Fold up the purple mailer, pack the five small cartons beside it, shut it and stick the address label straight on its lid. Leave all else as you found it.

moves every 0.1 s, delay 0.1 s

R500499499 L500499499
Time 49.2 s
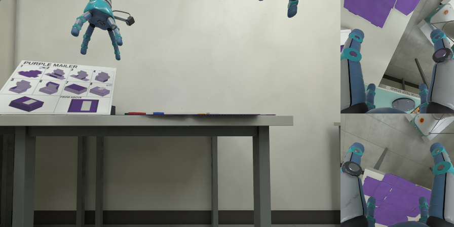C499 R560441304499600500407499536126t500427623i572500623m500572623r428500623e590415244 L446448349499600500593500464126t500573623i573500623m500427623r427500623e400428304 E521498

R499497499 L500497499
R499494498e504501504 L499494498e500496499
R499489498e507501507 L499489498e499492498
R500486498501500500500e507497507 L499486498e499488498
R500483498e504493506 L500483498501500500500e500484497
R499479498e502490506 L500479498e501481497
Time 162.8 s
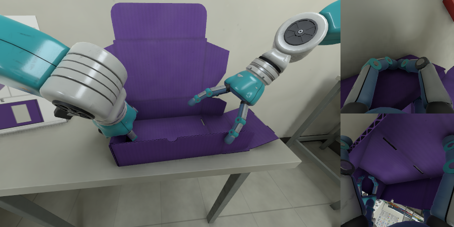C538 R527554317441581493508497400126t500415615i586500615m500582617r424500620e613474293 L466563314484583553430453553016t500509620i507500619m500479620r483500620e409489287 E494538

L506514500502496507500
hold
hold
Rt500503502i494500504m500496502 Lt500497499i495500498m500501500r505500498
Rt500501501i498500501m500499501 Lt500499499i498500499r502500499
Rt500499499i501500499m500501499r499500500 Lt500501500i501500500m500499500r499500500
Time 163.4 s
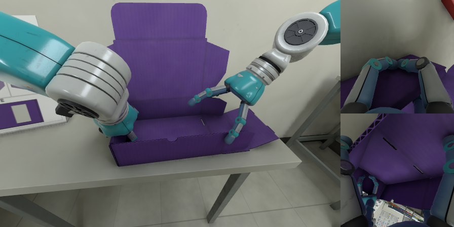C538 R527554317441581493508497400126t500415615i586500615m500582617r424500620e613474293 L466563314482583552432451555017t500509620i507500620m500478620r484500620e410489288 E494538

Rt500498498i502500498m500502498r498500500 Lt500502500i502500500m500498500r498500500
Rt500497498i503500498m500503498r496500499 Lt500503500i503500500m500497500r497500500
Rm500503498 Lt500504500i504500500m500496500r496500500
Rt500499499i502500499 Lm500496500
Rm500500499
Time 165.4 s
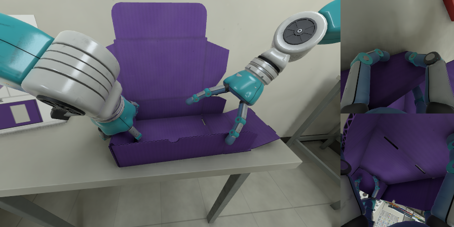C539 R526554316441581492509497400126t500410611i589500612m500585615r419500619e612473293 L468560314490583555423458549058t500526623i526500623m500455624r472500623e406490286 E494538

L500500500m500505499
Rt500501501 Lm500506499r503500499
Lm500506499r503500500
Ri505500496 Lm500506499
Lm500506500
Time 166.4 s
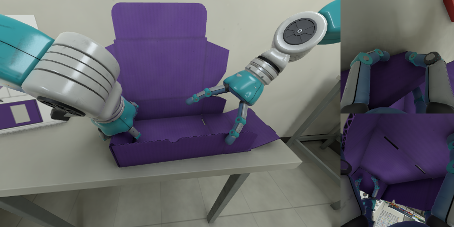C539 R526554316441581493508497400126t500410611i589500612m500585615r419500619e612474293 L468560314489583555423458549049t500526623i526500623m500464623r474500623e406490286 E494538

L502500500499500504500t500496500i495500500e509496504
Rt500501501 L502500501499500505500t500496500i495500500
L502499500500500504500t500496500i495500500
L501499500500500502500t500496500i495500500
Lt500496500i495500500
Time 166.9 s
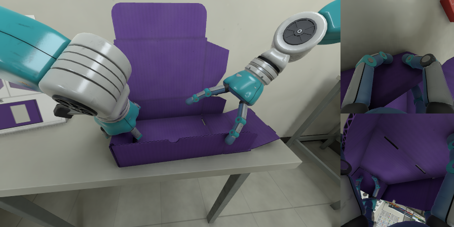C539 R526554316441581493508497400126t500410611i590500612m500585614r419500619e612474293 L468560314484582554426453549044t500520623i519500623m500463623r475500623e410489287 E494538

Lt500495500i495500500r499500500
Lt500501500i494500500
Rm500500501 Lt500494497i491500495m500510498r510500496
Rt500502502 Lt500485492i479500487m500524493r523500490
Rm500499501 L501501500t500485492i479500487r522500490
Ri506500495 L502503500t500488494r515500494
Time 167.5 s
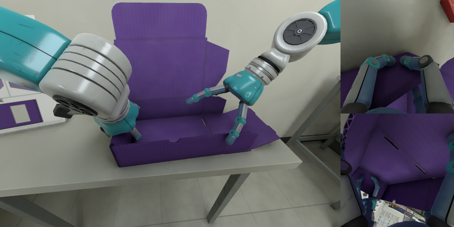C539 R526554316441581493508497400126t500410612i590500612m500587614r419500619e612474293 L468561314483582554426453549029t500514621i512500622m500471621r481500621e410489287 E494538

L503505500t500492496i484500491m500505499
Rt500502501 L504507500i486500492m500502500
Rm500497502 L504509500t500493497i487500493m500500501r509500496
L504511500r510500495
L504513500t500494497i488500494r509500496
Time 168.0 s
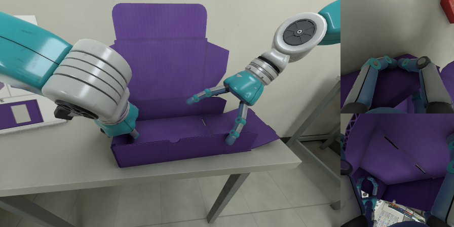C538 R526555317441581493509497400126t500411612i590500612m500586614r419500619e612474293 L467562314483582555426453548015t500510620i509500620m500482618r485500620e410490287 E494538

L504514500499500501500i489500494m500499500
Ri507500495 L504516500499500502500t500495497i490500495r509500496
L504517500500500502500r508500496
L504517500501500502500r508500497
Rt500501500 L504517501t500496498i491500496m500499501
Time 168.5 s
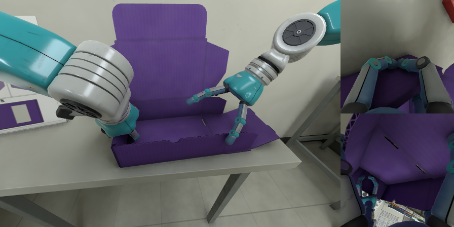C538 R526555317441580493509497400126t500411612i590500612m500586615r419500619e612474293 L467562314482583553428453550016t500510620i508500620m500481619r484500620e410490288 E494538

Rm500497501
L504517501
hold
Rt500499500
hold
L504516501t500497499i494500498r505500498
L504514501505499502500t500499500i499500500r501500500
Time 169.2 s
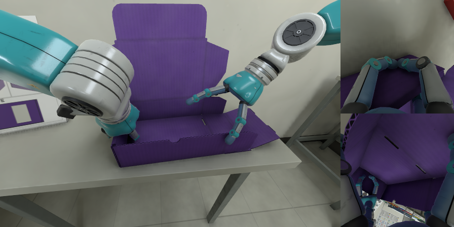C538 R526554317441580493509497400126t500411612i590500612m500585615r419500619e612474293 L467563314482584552428453552017t500510620i508500620m500480619r484500620e410490288 E494538

L504513502507499502500t500501500i501500500m500499500r499500500
Rm500498502 L504512502509500502500t500502500i502500500m500497500r497500500
L503511502509499502500
Ri506500496m500498502 Lt500501499i500500499
hold
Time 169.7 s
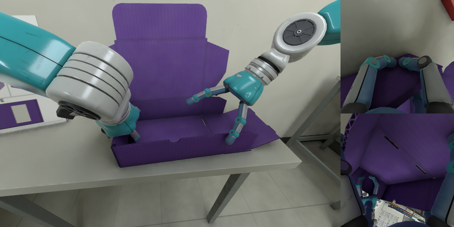C538 R526554317441581493509497400126t500410611i590500612m500585615r419500619e612474293 L468562314483582554429452551022t500513621i512500621m500478620r482500620e410490288 E494538

L502513502507499503500
hold
L502513501507498503500i498500498
Lr502500500
Lt500498499i497500498r503500500
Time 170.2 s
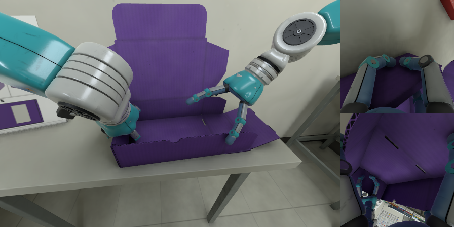C538 R526554317441581492509497400126t500410612i590500612m500586615r419500619e612474293 L468562314483582555429451551024t500515621i512500621m500477620r481500620e410490288 E494538

Ri506500495 Lt500505503i505500503m500493504r499500503
L501513502507498504500t500505502m500494503r495500502
L501513502507498506500t500500501i499500500m500501501r501500500
L500513501506497507500t500494497i491500496m500510497r508500496
Rm500497501 L500514501506497507500t500491496i487500493m500514495r513500494
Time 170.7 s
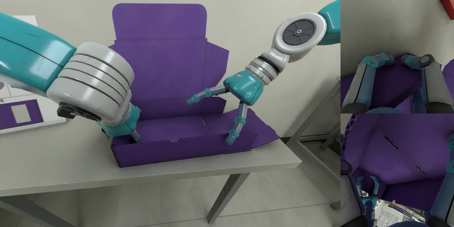C538 R526554317441581492509497400126t500410612i590500612m500586615r419500619e612474293 L468562315482582555430450552033t500518623i516500622m500472623r480500622e411490288 E494538

L499514501506497507500i490500495
Rm500497501
L499513501507496506500
hold
Rt500501501
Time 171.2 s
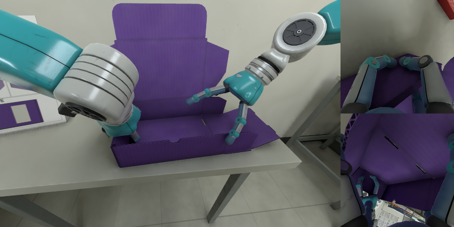C538 R526554317441581493509497400126t500410612i590500612m500585615r419500619e612474293 L468562314480581555433448553027t500514621i511500620m500473622r482500621e412490288 E494538

Li493500496
Rm500498502 Lt500491495i488500492m500518492r515500492
Lt500484490i478500484m500529485r525500484
L499512501t500482488i476500481m500531482r527500481
L500511501t500483489i476500482m500525486r525500483
L500510501
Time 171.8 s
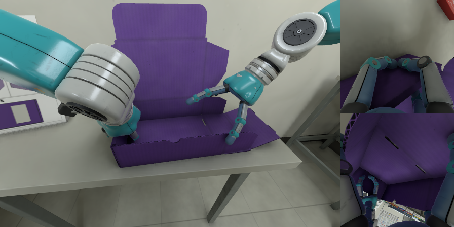C538 R526554317441581493509497400126t500410612i590500612m500586615r419500619e612474293 L467562314479581555433448552017t500511620i509500619m500481620r486500620e412490288 E494538

Rt500502500 L500509501
hold
Rt500501500
Ri507500495
Rt500499500
hold
Rt500499500
L500511501506497505500
L500513501t500489493i483500489m500517491r518500490
Rm500496501 L500514501507497506500t500497499i496500498m500504499r504500498
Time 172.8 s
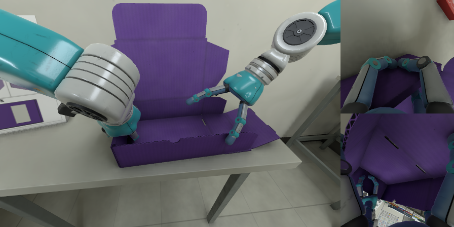C538 R526554317441581492509497400126t500410612i590500612m500586615r419500619e612474293 L468562314479581555433447552017t500511620i509500620m500481620r486500620e412490288 E494538

L500515501t500501500i501500500m500499500r499500500
L500516502507497506500t500502500i502500500m500498500r497500500
L500517502508497506500t500500499i499500499m500500499r499500500
Rm500498502 Lt500501500i501500500m500499500r499500500
Rm500499502 Lt500503500i503500500m500497500r497500500
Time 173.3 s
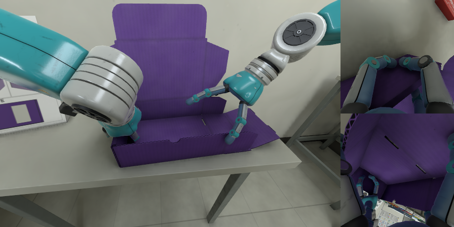C538 R526554317441581493509497400126t500410612i590500612m500584615r419500619e612474293 L467562315477580555435445553021t500514621i511500620m500479620r484500620e413490288 E494538

hold
Lt500503500r498500500
Lr501500500
Lt500504501i507500501m500498501r498500501
Lt500506502i509500502m500498502r496500502
Lt500506502i509500502m500500502r494500502
Rt500500499i506500495 Li507500502
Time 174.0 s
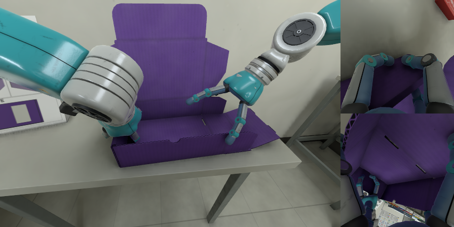C538 R526554317441580492509497400126t500410612i590500612m500586615r419500619e612474293 L467562315477580555435445553032t500520622i518500621m500475621r480500621e414490288 E494538

L499517501t500503500m500501501r497500501
Lt500502500m500500501r498500501
hold
Rt500499500m500497501 L500516501508496502500t500496500i496500500m500504500r504500500
Rt500496499i502500499m500499501r499500499 L501513501506496498500m500505500r505500500e506510498
